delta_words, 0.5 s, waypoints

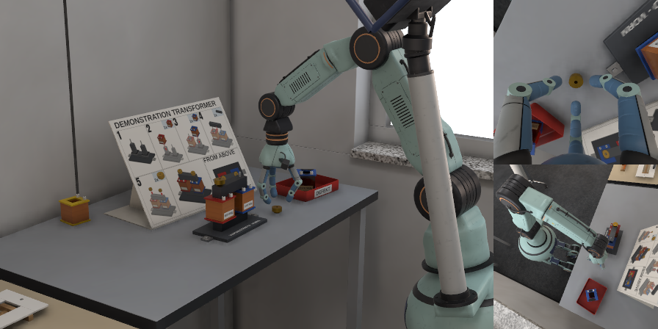R 79 670 2024, 1 100 0, -95 1 31, 49, tips 0 -33 146, 29 16 147, -28 16 146. Base. Camera 717, 0 28 96, 100 1 0

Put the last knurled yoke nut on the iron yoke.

R down 30 tipleft 1 open 1t500499500i500500500m500500500 B500500500
